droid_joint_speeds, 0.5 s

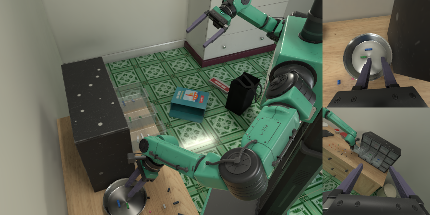R joints 9 57 6 128 -81 60 -45, 408 -80 376, 46 79 -39, 88 -37 29, 80. L joints 38 77 -63 96 -143 57 83, 454 431 41, 41 41 -81, 70 -71 0, 28. Torso joints 749. Camera 174 775 871, 29 -64 -71, -91 -41 -1

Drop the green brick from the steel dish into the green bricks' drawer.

[0.00, 0.00, 0.00, 0.00, 0.00, 0.00, 0.00, 0.00, -0.03, 0.15, 0.01, 0.17, -0.11, -0.01, 0.13, 0.65, 0.000]
